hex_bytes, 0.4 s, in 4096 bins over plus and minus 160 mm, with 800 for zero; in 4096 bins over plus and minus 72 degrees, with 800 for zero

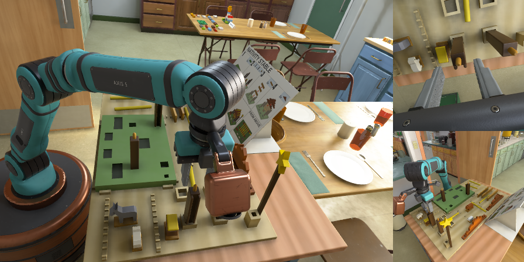R 60 424 387, 0 100 0, 97 0 24, 44. Base. Camera 1530, 8 60 80, 99 -14 0

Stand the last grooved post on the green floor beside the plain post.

7FE8028D280180281598F800800800
